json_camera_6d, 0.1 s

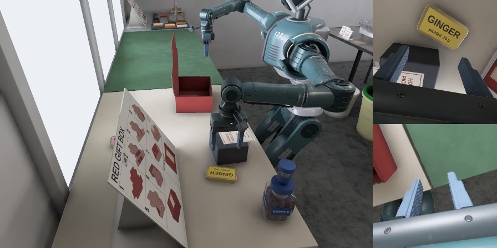R 114 -414 1528, 2 84 55, 1 -55 84, 40. L 136 73 893, 1 83 55, -99 7 -8, 78. Base. Camera 678, -2 -84 -55
{"right": {"position": [0.114, -0.414, 1.528], "rotation": [-1.000, 0.014, 0.016, 0.006, -0.546, 0.838], "gripper": 0.040}, "left": {"position": [0.136, 0.073, 0.893], "rotation": [0.105, 0.551, -0.828, -0.994, 0.066, -0.083], "gripper": 0.078}, "base": [0.000, 0.000, 0.000]}

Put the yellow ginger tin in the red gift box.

{"right": {"position": [0.114, -0.414, 1.528], "rotation": [-1.000, 0.015, 0.016, 0.006, -0.546, 0.838], "gripper": 0.040}, "left": {"position": [0.140, 0.092, 0.867], "rotation": [0.383, 0.503, -0.775, -0.923, 0.231, -0.307], "gripper": 0.078}, "base": [0.000, 0.000, 0.000]}
